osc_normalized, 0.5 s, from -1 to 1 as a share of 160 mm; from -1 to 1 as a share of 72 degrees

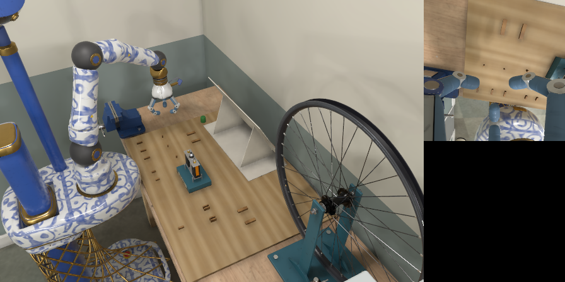R 423 193 180, 0 0 -100, -32 -95 0, 50, tips 0 -33 133, 29 16 134, -28 17 133. Base. Camera 88 -1086 1140, 30 69 -66, 90 -43 -4

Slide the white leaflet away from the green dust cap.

[0.000, 0.000, 0.000, 0.000, 0.000, 0.000, 0.30, 0.000, 0.000, 0.000, 0.000, 0.000, 0.000, 0.000, 0.000, 0.000, -0.005, 0.459, 0.001]
